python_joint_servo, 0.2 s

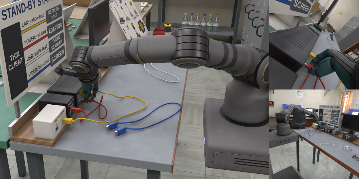R joints -48 66 -64 78 20 61 97, 565 -29 47, 15 -3 -99, -14 -99 1, 7, tips 12 29 104, 18 48 106, 3 50 104. Torso joints 515. Base. Camera 253 924 552, 14 -89 -43, -99 -17 2
arm.servo_j([-0.832, 1.154, -1.123, 1.369, 0.344, 1.072, 1.689])
arm.gripper.move(0.007)
arm.move_thumb(0.012, 0.029, 0.104)
arm.move_index(0.018, 0.048, 0.106)
arm.move_middle(0.003, 0.050, 0.104)
torso.move(0.515)
base.move(0.000, 0.000, 0.000)

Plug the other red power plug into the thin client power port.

arm.servo_j([-0.806, 1.169, -1.117, 1.322, 0.345, 1.102, 1.694])
arm.gripper.move(0.000)
arm.move_thumb(0.014, 0.041, 0.100)
arm.move_index(0.017, 0.039, 0.102)
arm.move_middle(0.003, 0.047, 0.103)
